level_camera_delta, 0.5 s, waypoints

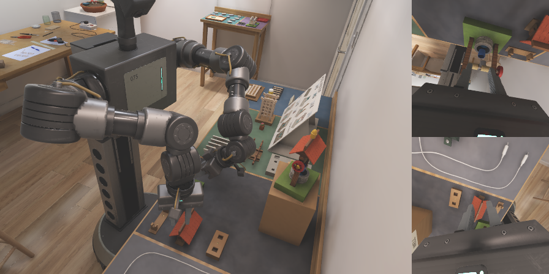R -32 636 470, 0 100 0, -99 0 -16, 28. L 12 685 712, -61 75 27, -39 1 -92, 36. Base. Camera 823, 4 60 80, 100 -6 0

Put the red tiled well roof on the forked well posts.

R512552562500545499500 L538413557500483500500
